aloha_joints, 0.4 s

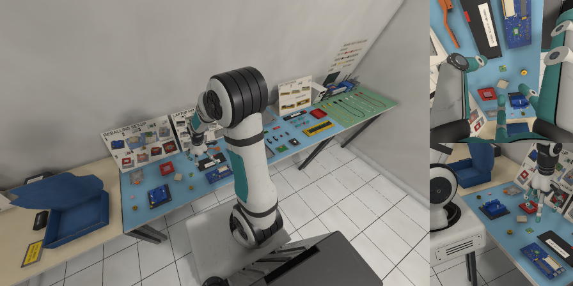R joints -7 22 123 2 33 -111, 500 58 193, 3 2 -100, -44 90 1, 79, tips 0 -53 147, 113 -37 129, 26 36 147, -26 36 147, -113 -37 129. Torso joints 775. Base. Camera 13 158 916, 59 -25 -77, -39 -92 0
[-0.119, 0.387, 2.144, 0.035, 0.574, -1.940, 0.50, 0.000, -0.053, 0.147, 0.113, -0.037, 0.129, 0.026, 0.036, 0.147, -0.026, 0.036, 0.147, -0.113, -0.037, 0.129, 0.775, 0.000, 0.000, 0.000]

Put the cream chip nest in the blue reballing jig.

[-0.318, 0.488, 1.998, 0.063, 0.604, -1.920, 0.38, 0.000, -0.039, 0.145, 0.111, -0.036, 0.130, 0.019, 0.027, 0.145, -0.019, 0.027, 0.145, -0.111, -0.036, 0.130, 0.775, 0.000, 0.000, 0.000]
